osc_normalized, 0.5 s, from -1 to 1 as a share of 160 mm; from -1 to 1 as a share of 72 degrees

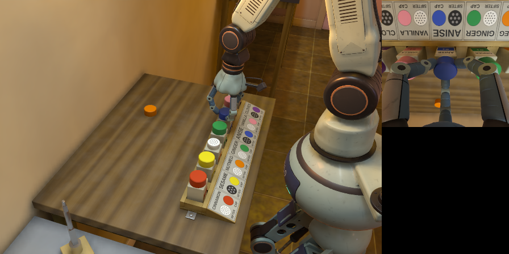R 261 -145 941, 2 -2 -100, 71 71 0, 35, tips 0 -25 144, 22 13 144, -22 13 145. Base. Camera 351 749 1570, 1 -79 -61, -100 -5 4

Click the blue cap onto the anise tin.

[0.005, 0.003, 0.129, 0.000, 0.000, 0.000, 0.17, 0.000, -0.190, 0.046, 0.200, 0.114, 0.066, -0.207, 0.120, 0.072, 0.000, 0.000, 0.000]
